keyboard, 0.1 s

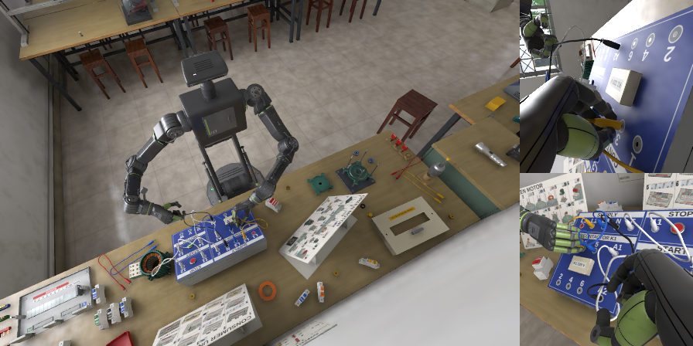R -410 1044 428, 64 60 49, 61 -1 -79, 12, tips 17 28 106, 18 66 108, 6 43 74, -10 41 66, -21 39 59. L -142 1106 374, -15 63 -76, 98 1 -18, 0, tips 14 -45 122, 22 -64 126, 4 -50 125, -13 -50 122, -27 -51 109. Base. Camera 2018, -4 86 51, 100 4 0

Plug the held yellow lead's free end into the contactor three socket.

L> s1
